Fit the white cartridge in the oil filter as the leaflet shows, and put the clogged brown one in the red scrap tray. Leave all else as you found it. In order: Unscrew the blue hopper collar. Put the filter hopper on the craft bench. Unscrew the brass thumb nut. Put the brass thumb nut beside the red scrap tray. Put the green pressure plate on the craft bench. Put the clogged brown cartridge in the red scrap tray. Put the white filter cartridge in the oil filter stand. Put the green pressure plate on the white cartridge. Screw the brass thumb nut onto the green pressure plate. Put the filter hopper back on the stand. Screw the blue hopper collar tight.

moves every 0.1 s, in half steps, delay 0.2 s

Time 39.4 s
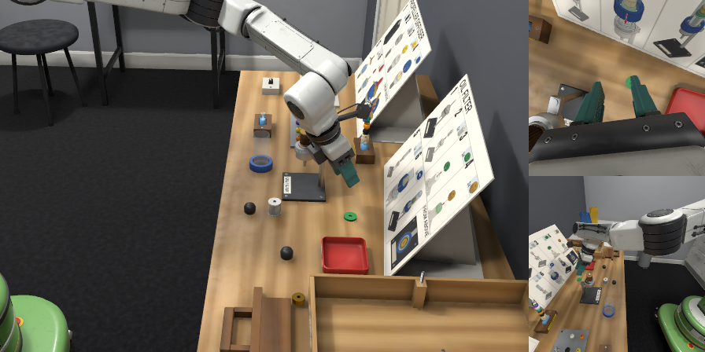C534 R546687536541589519544500410042e471607586

R444420561500490500500
R441438564500490500500
R444464561500492503500
R462512542500494503500
R481552524e485522513
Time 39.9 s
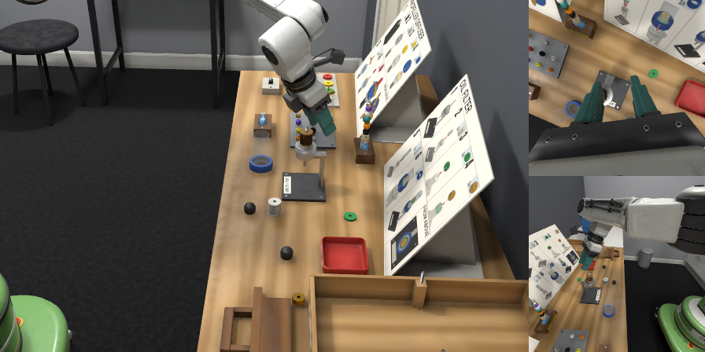C534 R532667551539589523551500414042e461597605

R491568508
R497558503
R498542501
R500524500
R500510500
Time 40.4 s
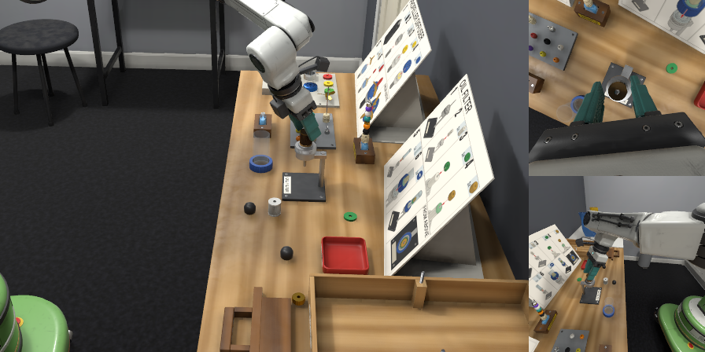C534 R528679555538589524553500415042e458604605

hold
hold
R499498498500500500480
hold
hold
hold
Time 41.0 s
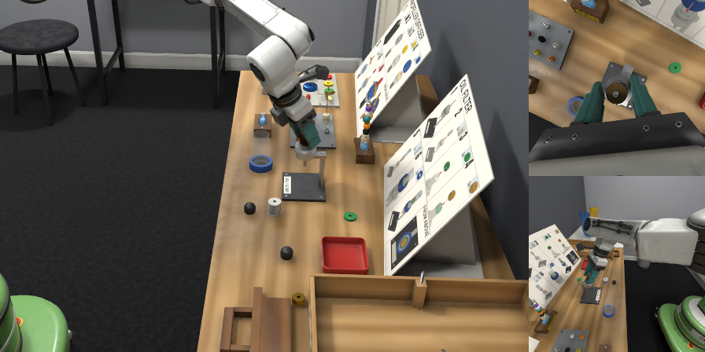C534 R528682555538589524553500415042e458605605

R498500501
hold
hold
R500500500500500500493
R500500500500500500504
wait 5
R500492500
R500484500
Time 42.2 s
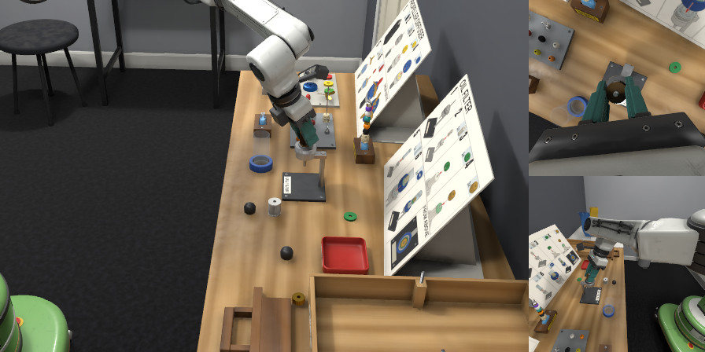C534 R528682555538589524553500415028e458605605

R500466500
R500450500
R502426499
R501412494
R507424471500504500500e517456489
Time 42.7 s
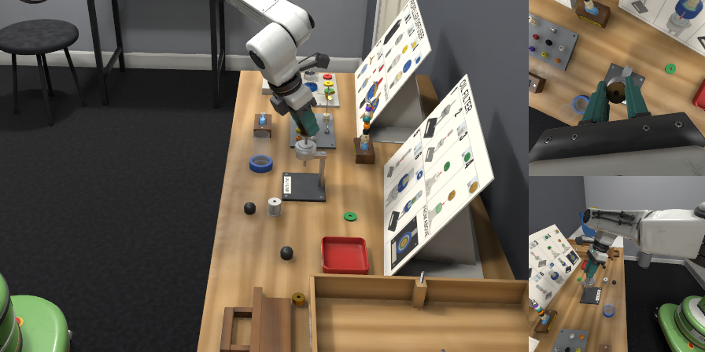C534 R528671555538589524553500415028e458599607

R514452445500506500500e533470465
R521486415500510500500e545494445
R524512400500514500500e550512431
R526534393500516500500e551522420
R526542396502518499500
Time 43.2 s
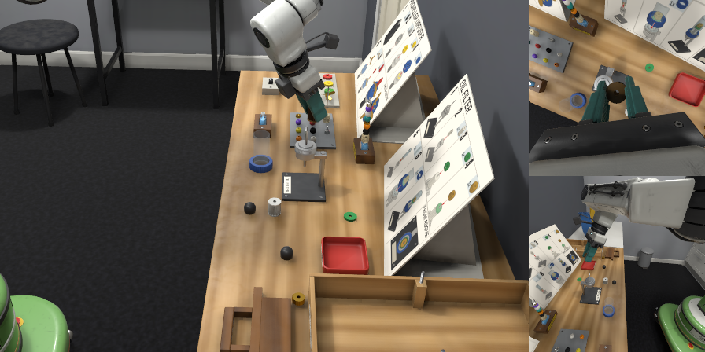C534 R532662539539590521547500412028e467594597

R524550400500518500500
R523558404499518498500
R523566409499518498500
R522570413499520498500
R520576420499518498500
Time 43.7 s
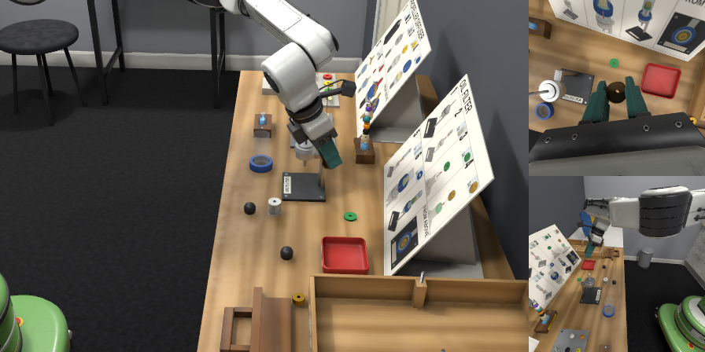C534 R539676513542589515532501405028e476603576

R517584426499516498500
R515590439500516500500e501544432
R512588454500514500500
R507570474499508498500
R502548490499504498500
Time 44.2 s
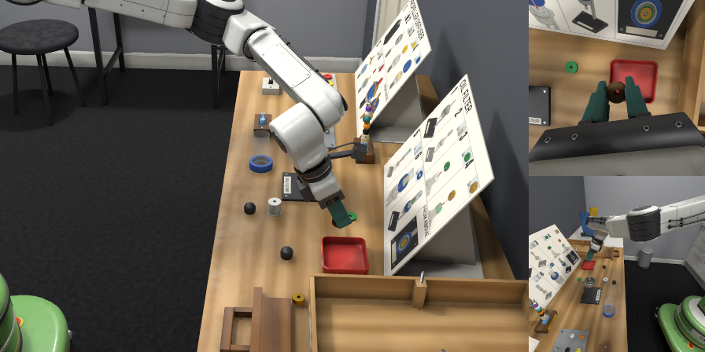C534 R543698496543590509518501402028e478615557

R502522499
hold
R500500500
hold
R500500500
R505506493
R511514488
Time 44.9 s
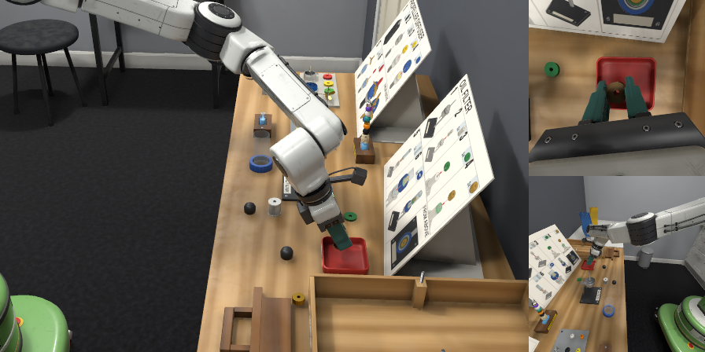C534 R543704494544589508517500401028e477619554

R510524487
R508528491
R503524495
R502516499
hold
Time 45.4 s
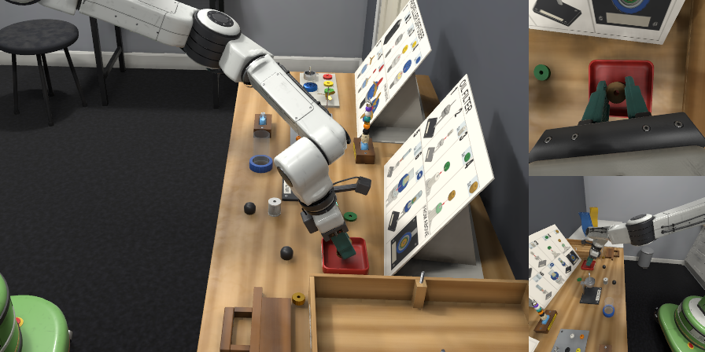C534 R546710492544589508517500401028e476622548

R500502500
hold
hold
R499500498500500500510
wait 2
R500500500
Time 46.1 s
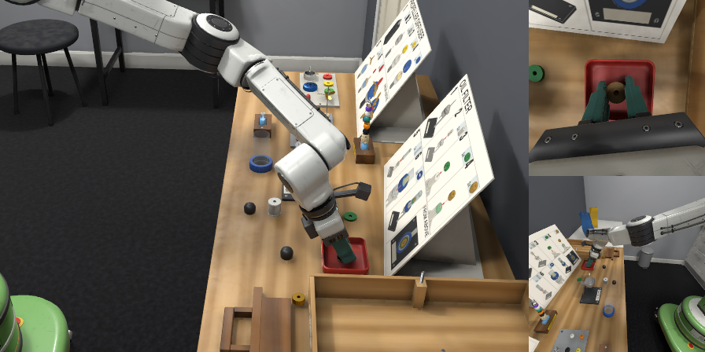C534 R546711492544589508517500401031e476623548

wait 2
R500492500
R500478500
R498454501
R498430504
R487420516500500500509e512452550
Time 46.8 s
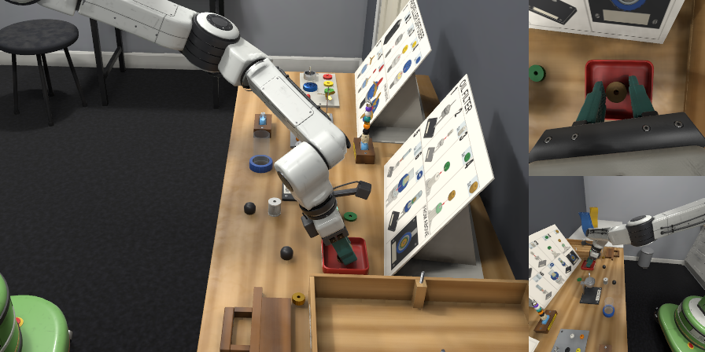C534 R546708491544589507517500401038e476620550

R468426537500498500500
R447446559
R436466573500496503500
R429484581500496503500
R428496582500496503500e469490592
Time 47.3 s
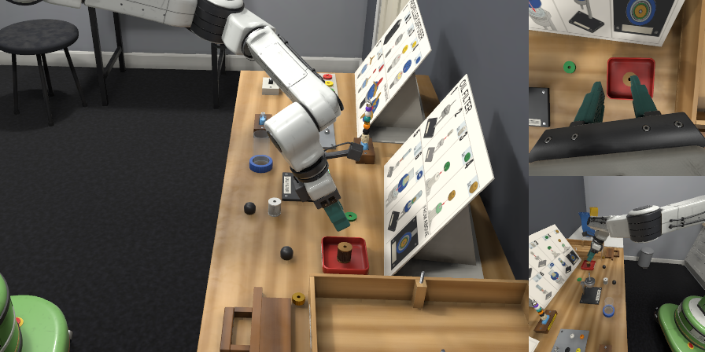C534 R538691500545589508517500402047e476611569

R426508581501496502500e466494585
R428518579501496502500e462500577
R431532577500496503500
R439544568500496503500
R455548549
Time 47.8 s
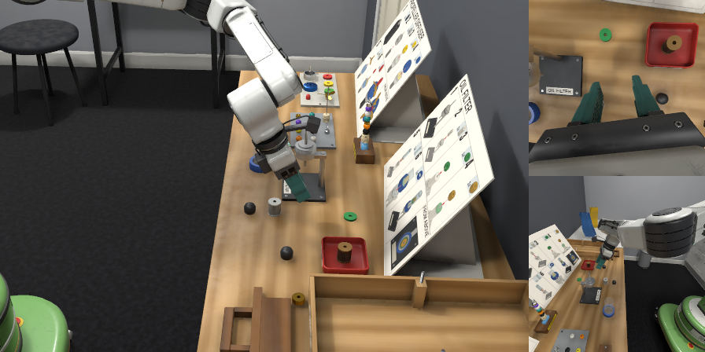C534 R519692521543590509521500402047e467611591

R475542526
R490528510
hold
hold
hold
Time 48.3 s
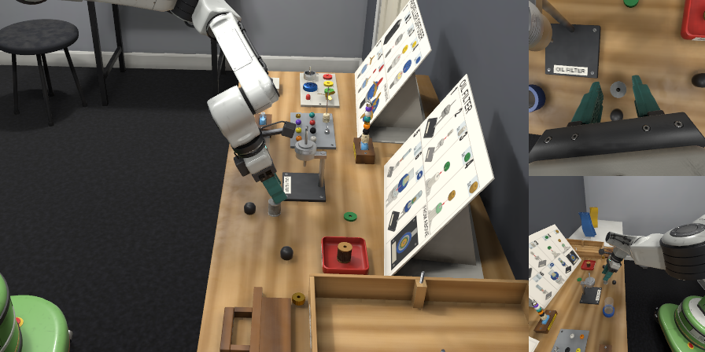C534 R511702530542590510522500402047e462615597

R499514498
R499528498
R499540498
R498542501
R498534501
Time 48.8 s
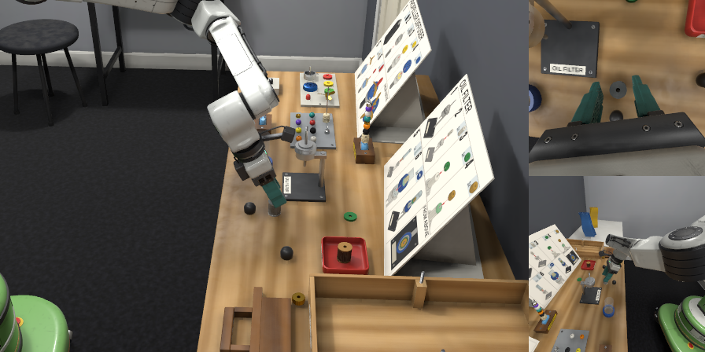C534 R511706530542590510522500403047e461618595

R500520500
R499508498
hold
R500500500
R500500500500500500476
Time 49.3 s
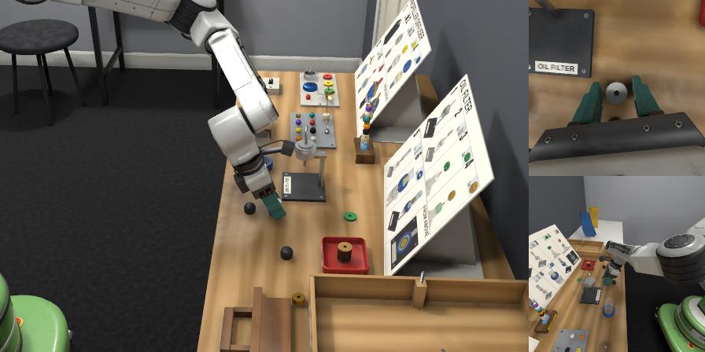C534 R511712530542590510522500403047e461621594

hold
hold
hold
hold
hold
hold
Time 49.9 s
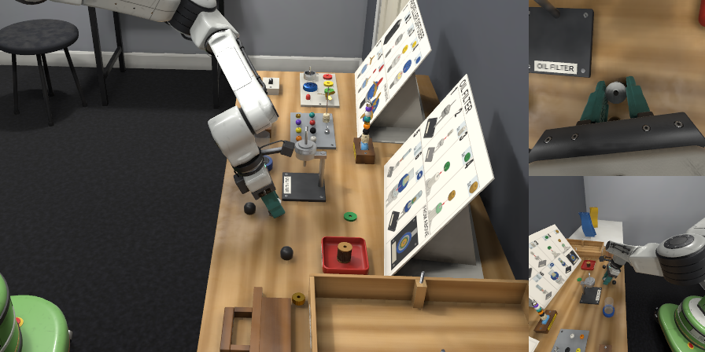C534 R511712530542590510522500403028e461621594

hold
R500500500500500500494
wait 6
R500494500
R500486500
R500472500500498500500
R500458503
R505436509500494500500
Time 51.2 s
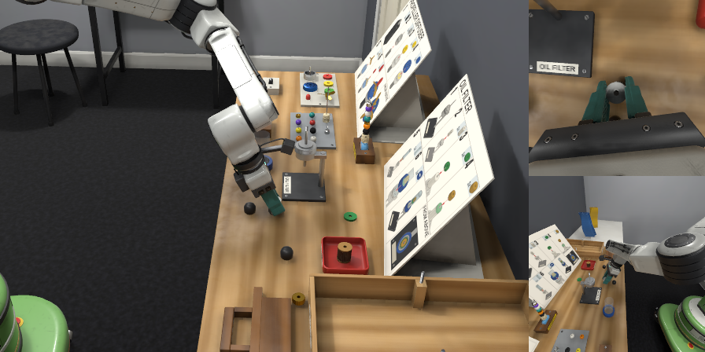C534 R511709530542590510523500403027e461620595

R511418517500488500500
R516410526500484500500
R522408534500480500500
R528410544500478500500
R533414550500478500500
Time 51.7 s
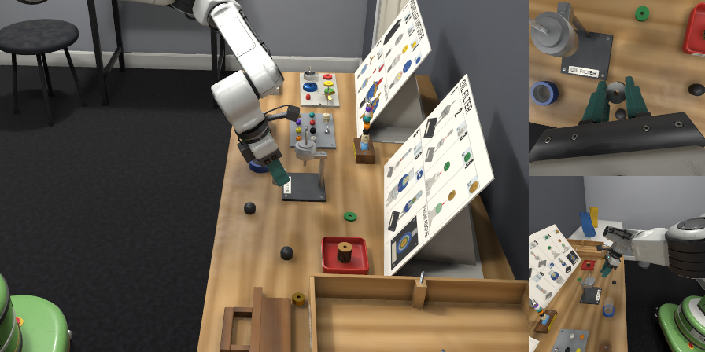C534 R514689536541590514534500406027e461608600

R538420556500478500500
R542426561501480502500
R541442560501484502500
R537460555500488500500
R525488537499492498500e493484511
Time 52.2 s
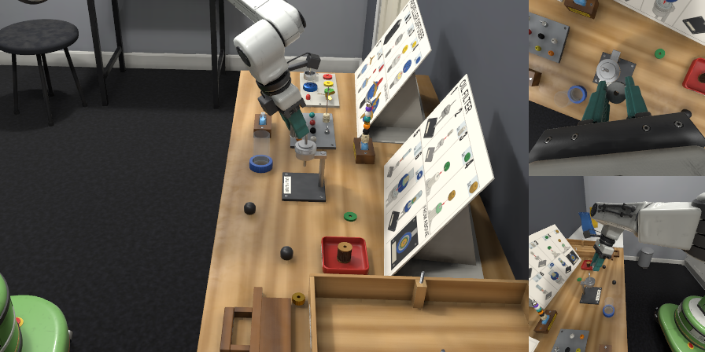C534 R524669550537590522550500413027e459597606

R512510518e498498501
R505514506502498499500e502508496
hold
hold
hold
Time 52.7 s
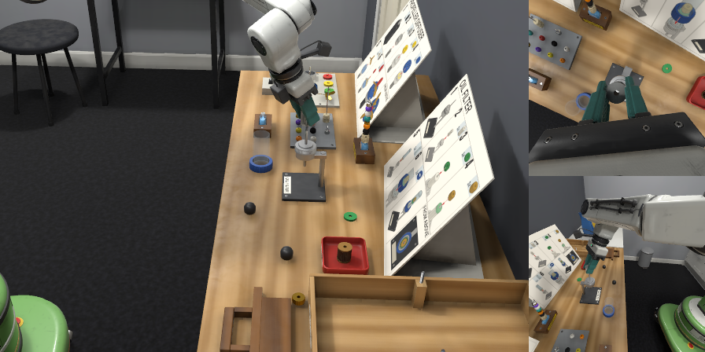C534 R528669556537590523554500416027e459596607

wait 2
R499500498
R499504498
R500508500
R500508500
R500508500
R500510500
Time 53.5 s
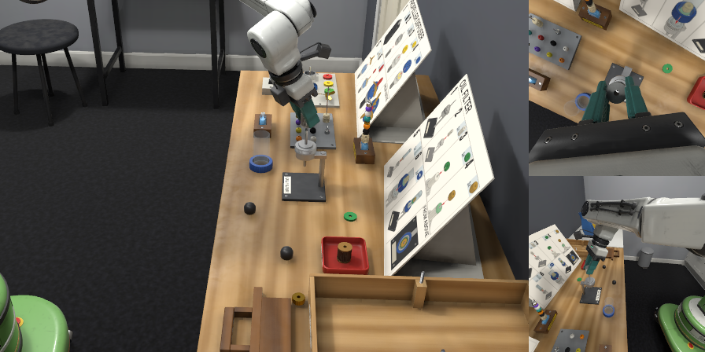C534 R528670555537590523554500416027e459597607

R500512500
R500510500
R500510500
R500510500
R497512500
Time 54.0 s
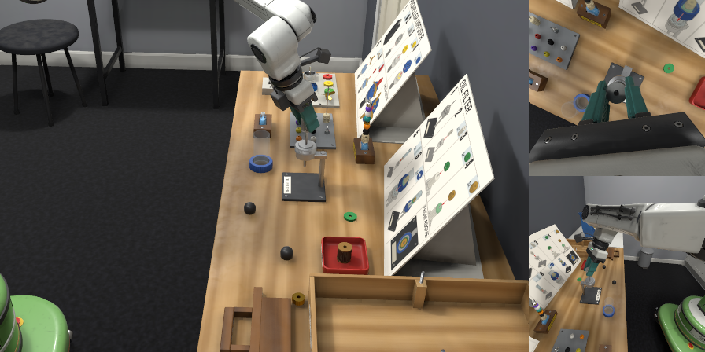C534 R528673555537590523554500416027e459599606

R497510500
R500510500
R500510500
R500510500
R500510500
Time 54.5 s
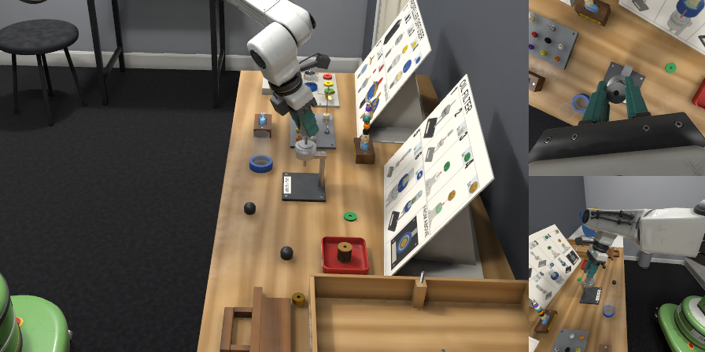C534 R528676555537590523554500416027e459601606

R500510500
R499510498
R499510498
R500510500
R500510500
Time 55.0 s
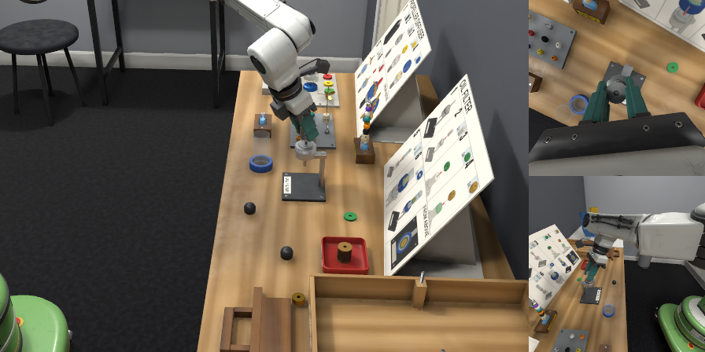C534 R528679555537590523554500416027e459603606

R500510500
R500510500
R500510500
hold
hold
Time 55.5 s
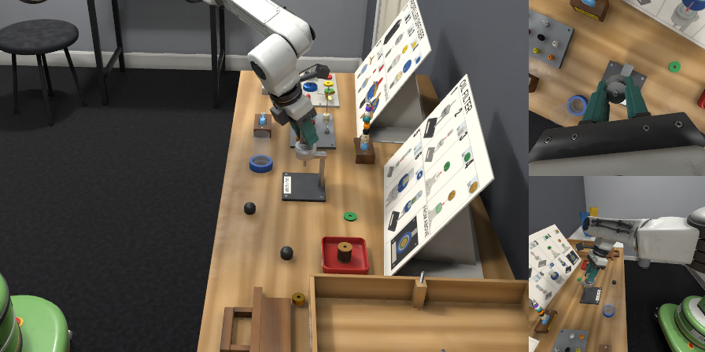C534 R528682555537590523554500416027e459604605

R498502501498500501510
hold
hold
hold
R500496500500500500510
R500482500
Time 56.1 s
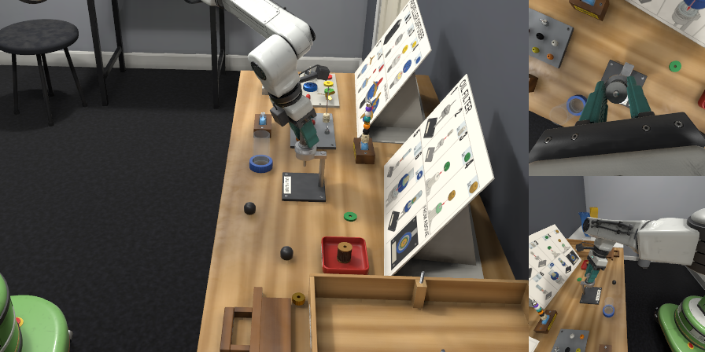C534 R527682555536590523554500416037e458605605

R502464499
R502436499
R506420492502502499500e507448505
R523440474502504499500
R540478454502506499500
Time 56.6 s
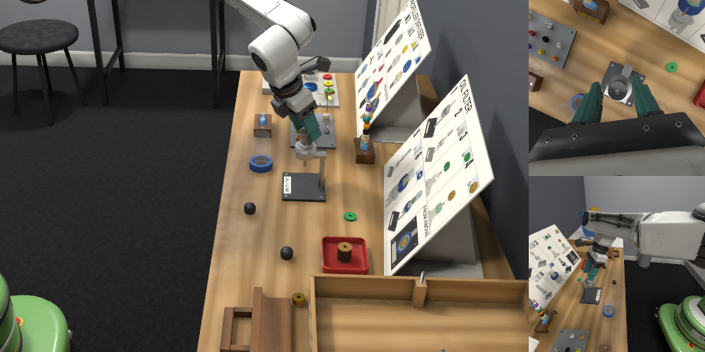C534 R528672555537590523553500415047e459597606

R554522440500508500500
R559552434502510499500
R559574434503512497500
R555584437502512496500
R549590447500512497500
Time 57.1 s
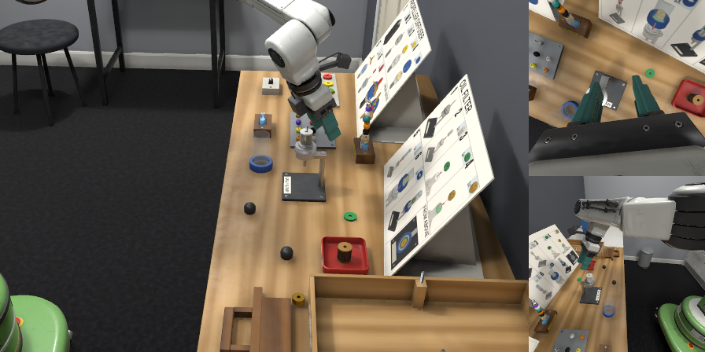C534 R540674542539590521547500412047e470602591

R545594451499512496500e520554427
R535598461499510496500e512552433
R526596471502508496500
R514578486500506497500
R505552493
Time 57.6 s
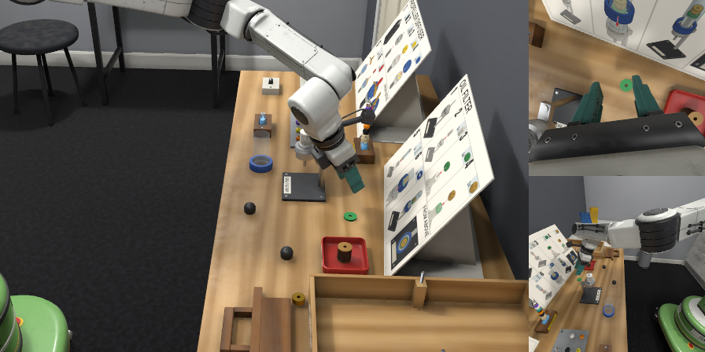C534 R552699529542589518539500408047e474616572

R500524500
hold
hold
hold
hold
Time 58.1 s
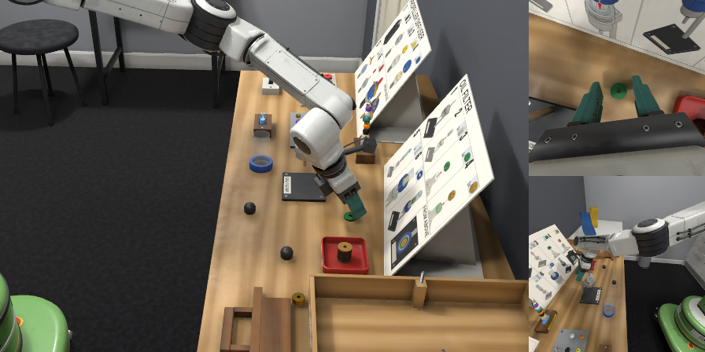C534 R553708527544588517537500407047e473620569

hold
R501510502
R501520502
R500522500
R500516500
R500510500
hold
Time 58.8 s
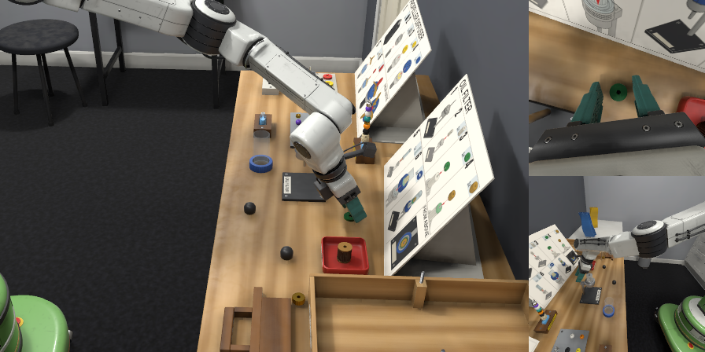C534 R553712528544588517537500407047e473622567

hold
R500498500502500499478
hold
hold
hold
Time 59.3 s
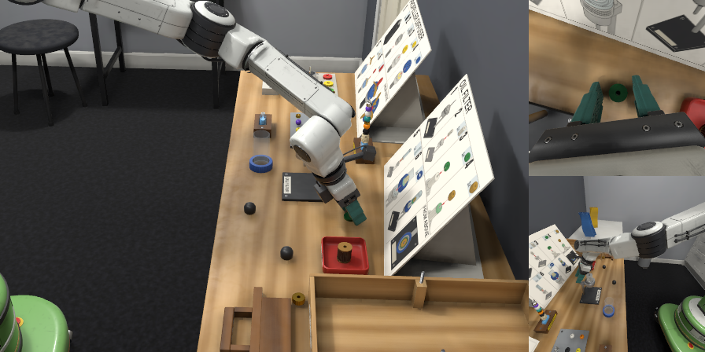C534 R553713528544588518537500407047e473623567

hold
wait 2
R500500500500500500496
hold
hold
R499492498
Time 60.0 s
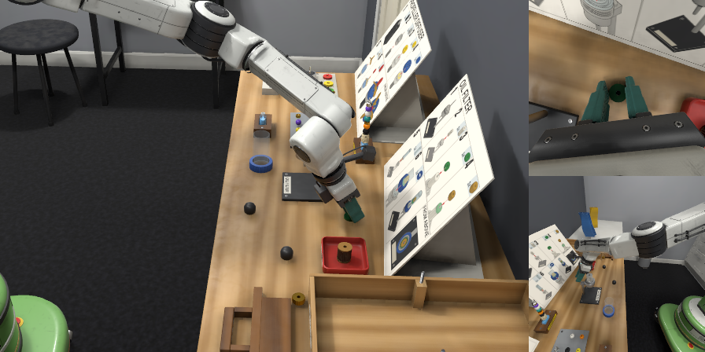C534 R553713528544588518537500407028e473623567

R497484500
R498468501
R497454505498498501500
R490430513498494501500e505458537
R481412524501492502500
R469404535501492502500
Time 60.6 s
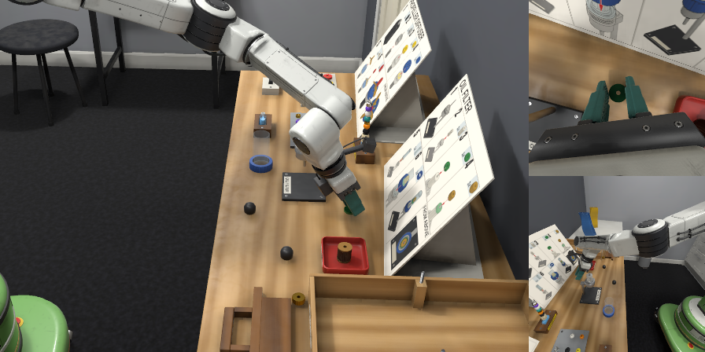C534 R553705528544588518538500407028e473617572

R462406542500490500500
R455410549500488500500
R452416555501488502500e478446567
R447422561501488502500e470444571
R444430564501490502500
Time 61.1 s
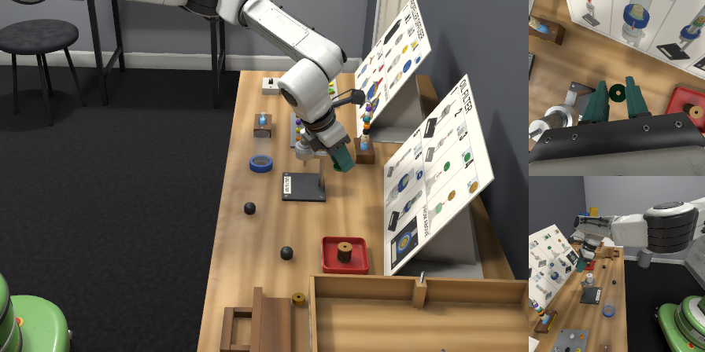C534 R544681539543588521546500411028e469603590

R444446564500490503500
R448466560500492503500
R463492540500496500500
R481514521500498500500
hold
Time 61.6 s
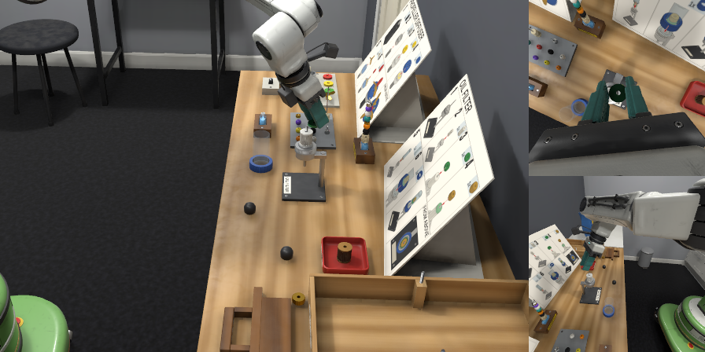C534 R530667554540588525553500415028e459595606

R498506501
hold
hold
R500500500
R500502500
R500504500
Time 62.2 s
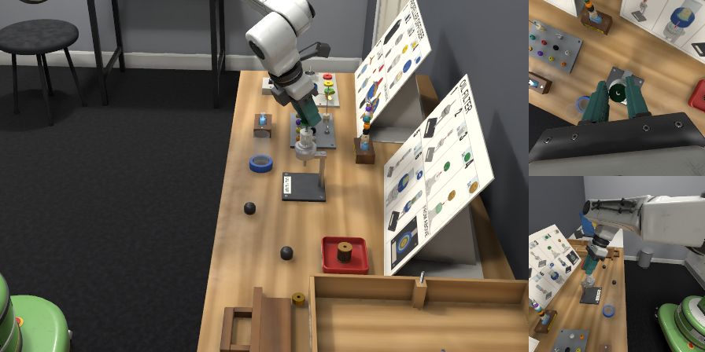C534 R528669556540588525553500415028e459596607

R500506500
R500508500
R500510500
R499510498
R500510500
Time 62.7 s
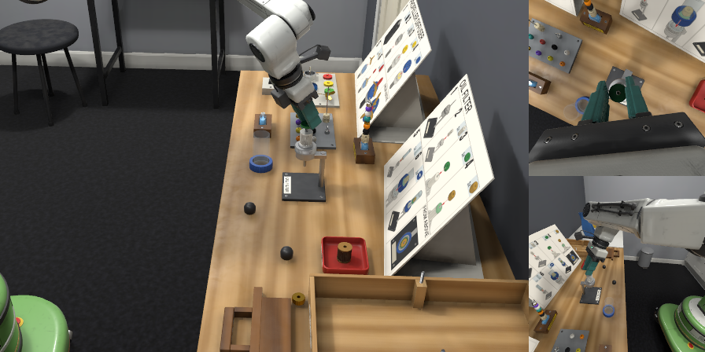C534 R529671556540588525553500415028e459598606

R500510500
R498510501
R497510500
R500506500
hold
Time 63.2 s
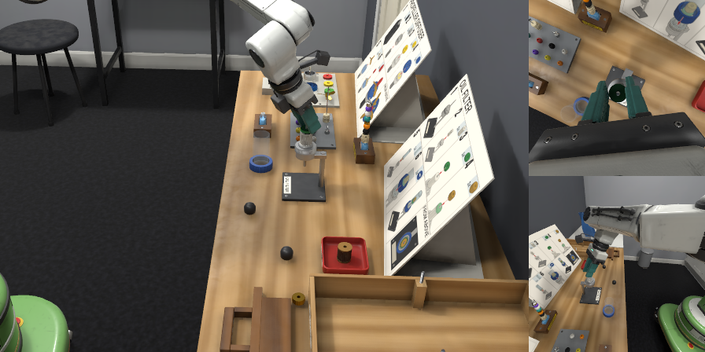C534 R528674556540588525553500415028e459599606

hold
hold
R500500500502500499510
hold
R500500500500500500500
hold
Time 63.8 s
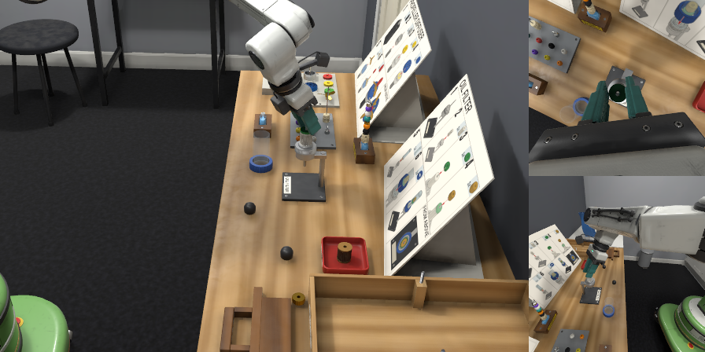C534 R529674556540588526553500415028e459599606

hold
hold
hold
hold
hold
